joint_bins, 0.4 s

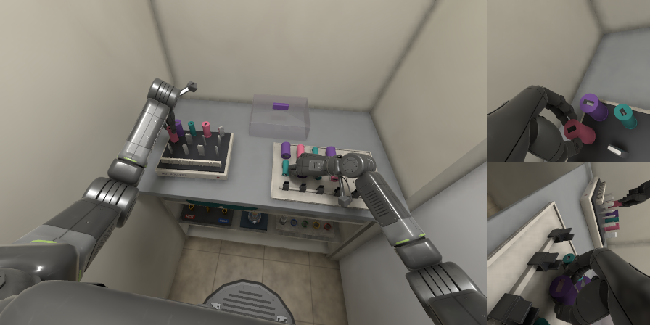R joints 30 26 -33 83 63 -56 -85, 542 -131 33, 55 2 -84, -3 100 0, 35, tips 15 21 124, 24 71 126, 6 71 125, -10 40 66, -21 39 59. L joints 43 23 -17 74 -2 -92 57, 595 380 127, 1 -1 -100, -59 -81 0, 23, tips 15 -25 124, 24 -64 125, 7 -63 125, -10 -43 56, -22 -42 51. Torso joints 396. Base. Head 9 51. Camera 68 13 642, 62 10 -78, 16 -99 0

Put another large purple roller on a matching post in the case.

128 128 128 128 128 128 128 45 130 145 123 127 120 125 128 122 125 128 128 126 128 128 126 125 129 124 125 130 133 133 26 127 141 132 129 120 130 128 123 130 128 128 128 128 128 128 128 128 128 128 128 128
